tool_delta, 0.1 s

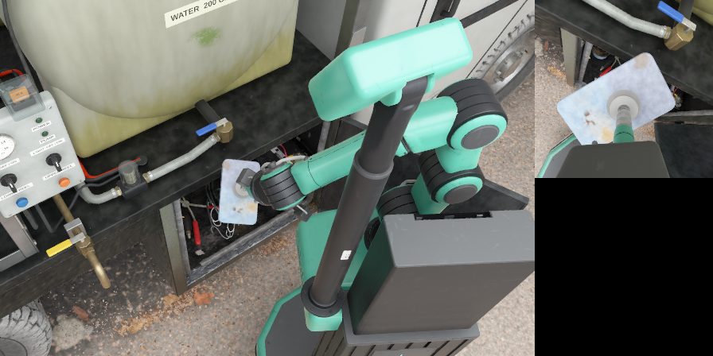R -1 965 645, -26 81 52, 46 -37 81, 0. Camera 1620, 5 82 57, 100 -6 0

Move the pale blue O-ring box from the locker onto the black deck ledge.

R507506486500500500500
